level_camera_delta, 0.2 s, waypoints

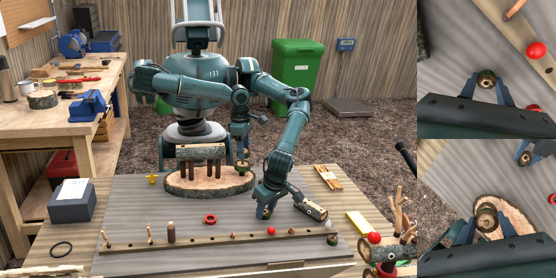R 129 560 997, 12 99 -5, -40 0 -92, 47. L 185 679 813, -10 99 14, -82 -1 -58, 39. Base. Camera 1556, 0 46 89, 100 -1 0

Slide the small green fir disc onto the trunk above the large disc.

R500526499500500500490 L500500500500500500490 B500500500
